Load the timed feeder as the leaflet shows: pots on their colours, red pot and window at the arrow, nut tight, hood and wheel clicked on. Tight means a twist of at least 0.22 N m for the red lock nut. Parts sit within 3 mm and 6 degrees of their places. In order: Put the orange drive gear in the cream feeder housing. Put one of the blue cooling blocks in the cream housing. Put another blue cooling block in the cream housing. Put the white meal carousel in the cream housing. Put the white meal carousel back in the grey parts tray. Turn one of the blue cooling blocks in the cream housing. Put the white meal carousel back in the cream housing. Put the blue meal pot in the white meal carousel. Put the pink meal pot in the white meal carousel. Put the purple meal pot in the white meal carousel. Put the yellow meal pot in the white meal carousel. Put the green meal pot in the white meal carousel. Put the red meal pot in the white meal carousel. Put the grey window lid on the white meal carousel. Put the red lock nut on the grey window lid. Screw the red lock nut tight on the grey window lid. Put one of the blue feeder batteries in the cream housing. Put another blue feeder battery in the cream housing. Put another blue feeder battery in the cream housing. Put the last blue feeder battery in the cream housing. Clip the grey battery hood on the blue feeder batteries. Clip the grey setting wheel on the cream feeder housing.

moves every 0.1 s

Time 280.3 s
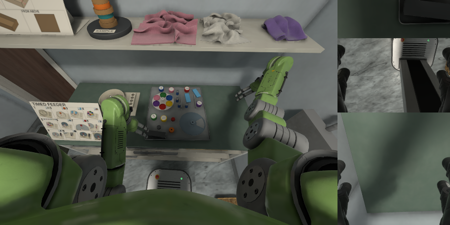C557 R632648372500600500400500505126t518426647i518574647m482574647r482426647e591595307 L449648309499600500600501495126t518574647i518426647m482426647r482574647e450611236

R499499499 L499500499
hold
hold
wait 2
Re500498500
Re500497500
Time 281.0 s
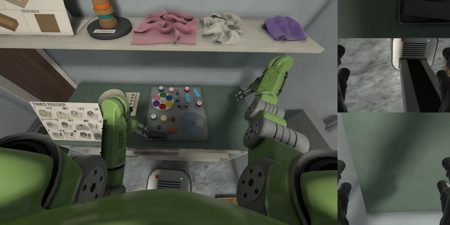C557 R632649372500600500400500505126t518426647i518574647m482574647r482426647e591595307 L449648309499600500600501495126t518574647i518426647m482426647r482574647e450611236

Re500498500
Re499481499
Re499475499
R498499494t500505500i500495500m500495500r500505500
R497502485500502500500t500510500i500490500m500490500r500510500
R497506473500504500500t500511500i500489500m500489500r500511500
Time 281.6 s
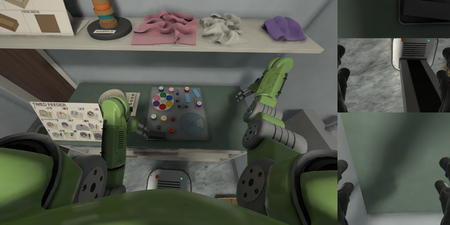C557 R632649369500600500400500506120t518432647i518568647m482568647r482432647e590598305 L449648309499600500600501495126t518574647i518426647m482426647r482574647e450611236

R496509462500505500500t500509500i500489500m500489500r500511500
R495512453500507500500t500507500i500489500m500489500r500511500
R494514447499508500500t500505500i500489500m500489500r500511500
R494515443499509500500t500505500i500489500m500489500r500511500
R494516442499509501500t500506500i500489500m500489500r500511500
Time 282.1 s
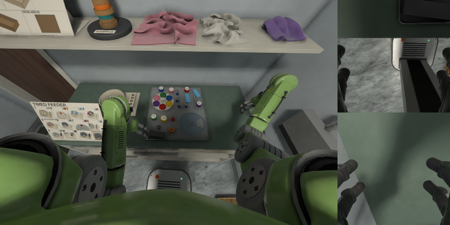C557 R630657346501600501402501519091t518444647i518550647m482550647r482450647e585621289 L449649309499600499600501495126t518574647i518426647m482426647r482574647e450612236

R494516441499510501500t500508500i500489500m500489500r500511500
R494517442499511501500t500509500i500489500m500489500r500511500
R494516442499511500500t500509500i500496500m500496500r500504500
R495516442499512501500t500509500i500496500m500496500r500504500
R495517442499513501500t500508500e480516464 Le500502501
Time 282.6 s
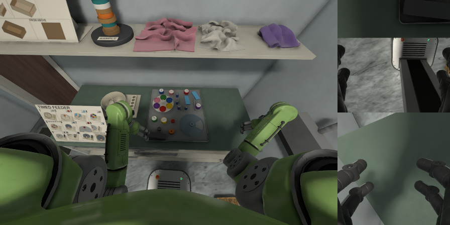C557 R628672317500600501407500537065t518458647i518539647m482539647r482461647e575637268 L449656309499600500600501495126t518574647i518426647m482426647r482574647e450617236

R497517442499514500500t500501499i500493499m500493499r500507499e480516467 Le500504501
R498517442499515500500t500510498i500480496m500480496r500520496e479517470 Le500502501
R499516442499516500500t500502500i500498500m500498500r500502500e481516472 Le500501501
R500517442499517501500t500501501i500506501m500506501r500494501e482515476 Le500501500
R502517442499518501500e484514480 Le500501501
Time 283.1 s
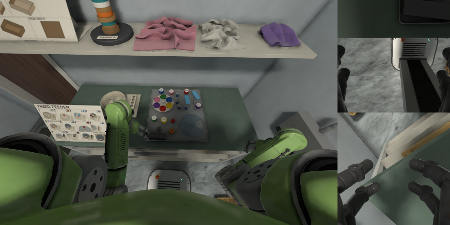C557 R627678288500600501420499561051t518464647i518531646m482531646r482469646e565644252 L449654309499600500600501495126t518574647i518426647m482426647r482574647e450616236

R503517442499519500500e486513483
R505516442499519500500e488513486
R506516442499520500500e492512489
R508516443499521500500e496511491
R509515445498520500500
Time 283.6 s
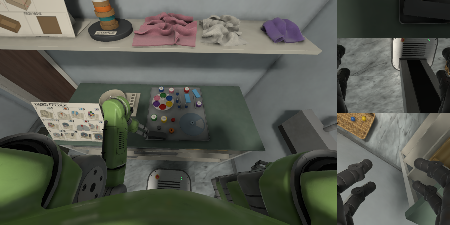C557 R631681259500600501446499584056t518464647i518536647m482536647r482464647e560645245 L449649309499600500600501495126t518574647i518426647m482426647r482574647e450612237

R508514450498518500500
R507512457499515500500
R506510464499513500500e503500495
R504506475499509499500
R502503488
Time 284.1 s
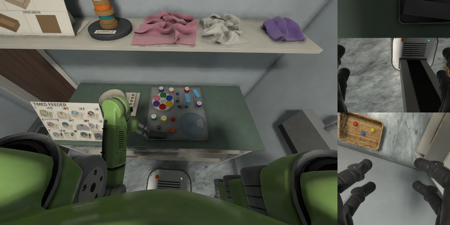C557 R634686239500600501469499595056t518464647i518536647m482536647r482464647e560645242 L449649309499600500600501495126t518574647i518426647m482426647r482574647e450612237

hold
hold
R499499500500500500500
hold
hold
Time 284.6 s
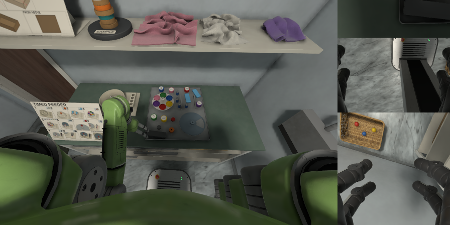C557 R634687238500600500469500595056t518464647i518536647m482536647r482464647e560645242 L449649309499600500600501495126t518574647i518426647m482426647r482574647e450612237

hold
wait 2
B501505508
B503515522
B505526539
B507536553
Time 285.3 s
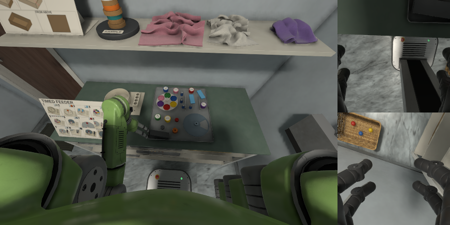C557 R633688238499600500469499595056t518464647i518536647m482536647r482464647e557645243 L448648310499600500600501495126t518574647i518426647m482426647r482574647e447612238

B508544564
B508548570
B507549572
B507547569
B507541561
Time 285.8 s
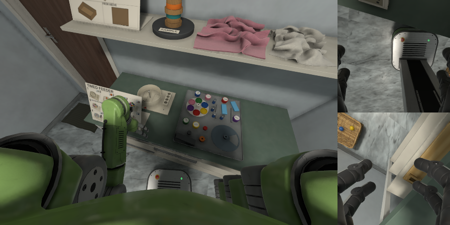C557 R635686237500600500469500595056t518464647i518536647m482536647r482464647e561645241 L450649309500600499600500495126t518574647i518426647m482426647r482574647e451612236

B506532549
B504522534
B502512517
B503507510
B508510519
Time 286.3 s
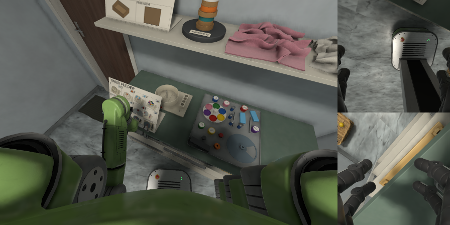C557 R635686238500600500469500595056t518464647i518536647m482536647r482464647e562645242 L450649309500600500600500495126t518574647i518426647m482426647r482574647e451612237

B514519536
B520529552
B524537563
B526541571
B526542573
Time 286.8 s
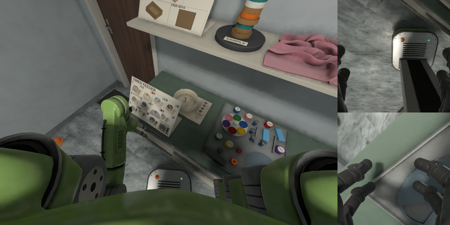C557 R633687238500600500469500595056t518464647i518536647m482536647r482464647e559645242 L448649309499600500600501495126t518574647i518426647m482426647r482574647e449612237

B525540570
B523535562
B518528550
B513519535
B507510518
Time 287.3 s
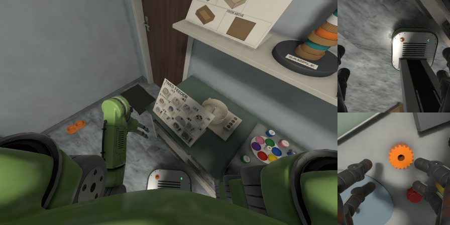C557 R635686237500600500469500595056t518464647i518536647m482536647r482464647e562645241 L450649309500600500600500495126t518574647i518426647m482426647r482574647e451612236

hold
hold
hold
hold
hold
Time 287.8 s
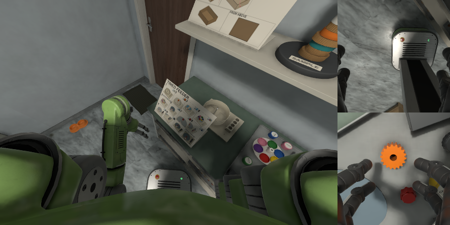C557 R634687238500600500469500595056t518464647i518536647m482536647r482464647e559645243 L449648309499600500600501495126t518574647i518426647m482426647r482574647e449612238

hold
R498505500
R500513499500501500500
R500517499
R500516499
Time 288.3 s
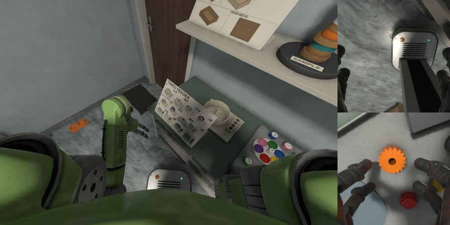C557 R635691237500600500470500595056t518464647i518536647m482536647r482464647e560645242 L449649309499600500600501495126t518574647i518426647m482426647r482574647e450612237

R499512499
R499507500
R499503500
hold
hold
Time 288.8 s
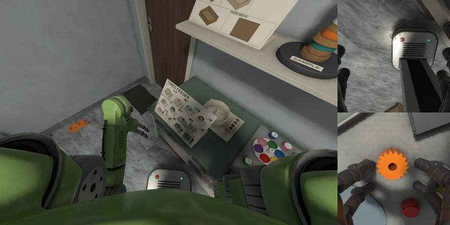C557 R634695237500600500470500595056t518464647i518536647m482536647r482464647e559645242 L449649309499600500600501495126t518574647i518426647m482426647r482574647e450612237

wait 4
R499499499
hold
hold
hold
Rt500506500i500494500m500494500r500506500
R499500500t500512500i500489500m500489500r500511500
Rt500513500i500488500m500488500r500512500
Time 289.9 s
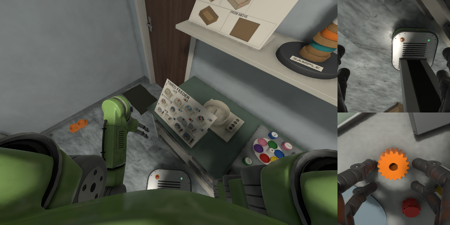C557 R634695237500600500470500595045t518470647i518531647m482531647r482469647e559645242 L449649309499600500600501495126t518574647i518426647m482426647r482574647e450612237

Rt500513500i500487500m500487500r500513500
Rt500502499i500498499m500494499r500506499
Rt500512495i500483494m500487495r500513495
R499499501t500522490i500468486m500475488r500525488
R499493504t500530486i500459479m500468482r500532482
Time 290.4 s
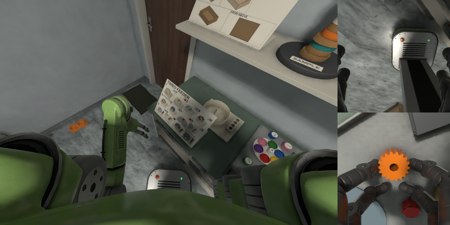C557 R634695237500600500470500595034t518476646i518526647m482509642r482491642e558645242 L449649309499600500600501495126t518574647i518426647m482426647r482574647e450612237

R497487509t500528487m500478488r500522488
R494482519500499500500t500530487i500457479m500481490r500519490
R490481530500497500500
R488481541500496500500
R486483548500496500500
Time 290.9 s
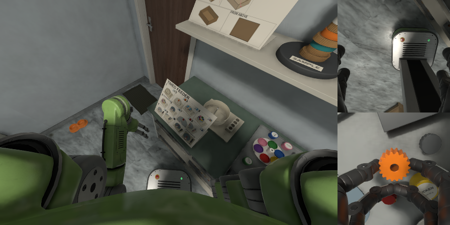C557 R631687249501600500467501594033t518477646i518526646m482505640r482495640e557645244 L449649309499600500600501495126t518574647i518426647m482426647r482574647e450612237

R485487553500495501500
R485489554501495501500
R484490555501495501500
R484490554501495500500
R485491551501495500500
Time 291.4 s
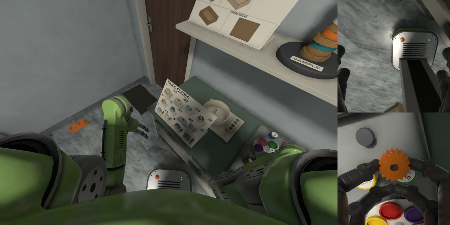C557 R623681277500600499459501591033t518477646i518526646m482505640r482495640e557645247 L449649309499600500600501495126t518574647i518426647m482426647r482574647e450612237

R486492547501496501500
R486491548501497501500
R485490551501497501500
R484489553
R484489554
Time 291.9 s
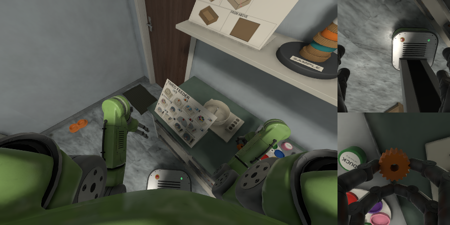C557 R616677303500600499454501589033t518477646i518526646m482505640r482495640e562642255 L449649309499600500600501495126t518574647i518426647m482426647r482574647e450612237

R485489555
R485489555
R484489554501501500500
R484489554501503500500
R484489554501504500500
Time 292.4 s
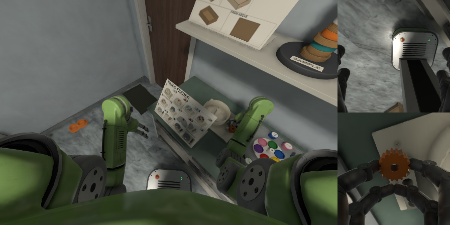C557 R607672331500600499455501590033t518477646i518526646m482505640r482495640e568636271 L449649309499600500600501495126t518574647i518426647m482426647r482574647e450612237

R484489554502504500500
R484489554502505500500
R485489554501505500500
R486489550501506500500
R487491546501506500500
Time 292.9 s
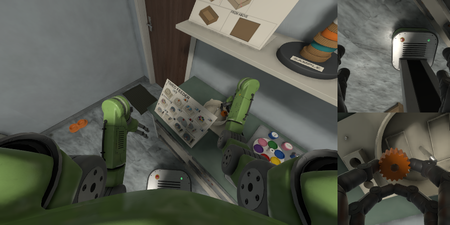C557 R600667358500600499463501593033t518477646i518526646m482505640r482495640e570626291 L449649309499600500600501495126t518574647i518426647m482426647r482574647e450612236

R489495537502505500500
R492500528502504500500
R495503516
R498501507
hold
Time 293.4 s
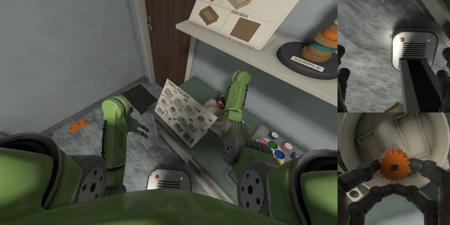C557 R596667371500600499469500595033t518477646i518526646m482505640r482495640e570619300 L449649309499600500600501495126t518574647i518426647m482426647r482574647e450612236

hold
hold
hold
hold
R500499498
hold
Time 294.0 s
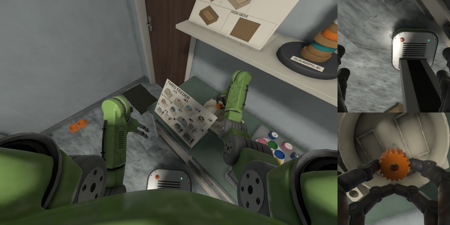C557 R596667371500600500469500595033t518477646i518526646m482505640r482495640e570619300 L449649309499600500600501495126t518574647i518426647m482426647r482574647e450612236

hold
hold
R499500499
R498502499501500499500
R497503498
R498503498501500499500
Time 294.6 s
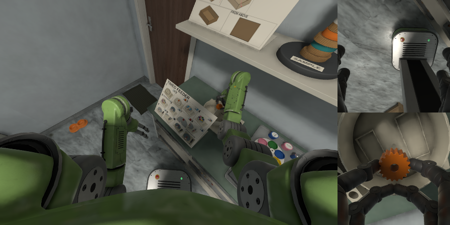C557 R596668371501600501469499595033t518477646i518526646m482505640r482495640e569620299 L449649309499600500600501495126t518574647i518426647m482426647r482574647e450612236

R499504499
R499507499
R499507499
R499507499
R500507499
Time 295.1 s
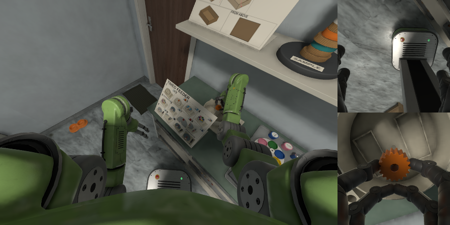C557 R595672371501600501469499595033t518477646i518526646m482505640r482495640e569621298 L449649309499600500600501495126t518574647i518426647m482426647r482574647e450612236

R500508498
hold
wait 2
R499499499
hold
hold
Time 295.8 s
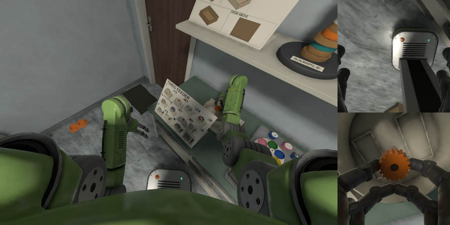C557 R595674371501600501469499595033t518477646i518526646m482505640r482495640e569622298 L449649309499600500600501495126t518574647i518426647m482426647r482574647e450612236

R500507499
R500515499
R499522499
R499525499
R499526499
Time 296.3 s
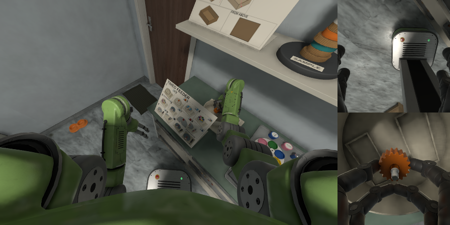C557 R595683371501600501469500595033t518477646i518526646m482505640r482495640e569622297 L449649309499600500600501495126t518574647i518426647m482426647r482574647e450612236

R500522499
R500518499
R500514499
R499510499
R499506499
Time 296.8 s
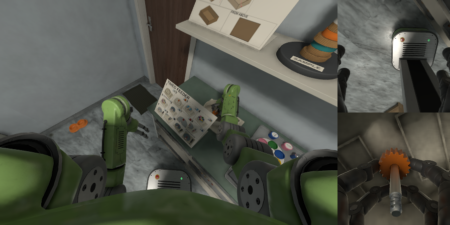C557 R596692371501600501469499595033t518477646i518526646m482505640r482495640e569622298 L449649309499600500600501495126t518574647i518426647m482426647r482574647e450612236

R499503499
hold
hold
Rt500522492i500466486m500485492r500515492
R500500499t500508498i500487497m500495498r500505498
Rt500499500i500500501m500501500r500499500
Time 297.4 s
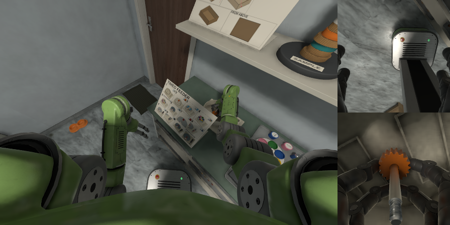C557 R595693371501600501469499595034t518477646i518526646m482506641r482494641e569622298 L449649309499600500600501495126t518574647i518426647m482426647r482574647e450612236

R500499498t500499500i500501500
Rt500499500i500502500m500501500r500499500
R500498499t500499500i500502500m500502500r500498500
R500490499t500495500i500505500m500508502r500492502
R502480498500501499500t500489500i500511500m500521504r500479504
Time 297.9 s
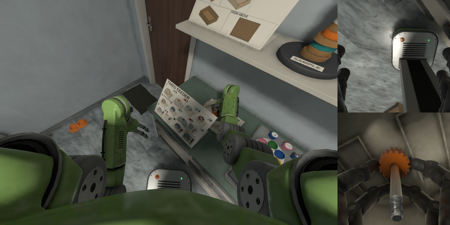C557 R596692371501600501469499595042t518473647i518530647m482510642r482490642e569622297 L449649309499600500600501495126t518574647i518426647m482426647r482574647e450612236

R507469494500502499500t500485500i500515500m500527505r500473505
R514464490500504499500t500483500i500517500m500528503r500472503
R525466483500506498500t500483499i500517499m500525501r500475501
R535472477500509497500t500483499i500517499m500522500r500478500
R542482472500511496500t500485500i500516500m500519500r500481500
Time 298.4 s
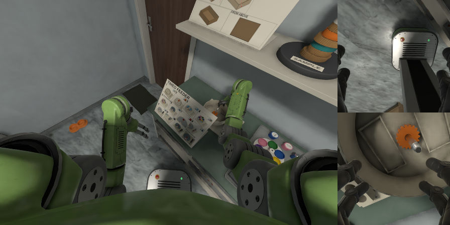C557 R606676365504600502477499597092t518447646i518554647m482549647r482451647e572624293 L449649309499600500600501495126t518574647i518426647m482426647r482574647e450612236

R546489470500512496500t500492500i500509500
R547494469500512496500i500502500
R547494470500512495500i500498500
R547494470499513495500
R547494470499513495500
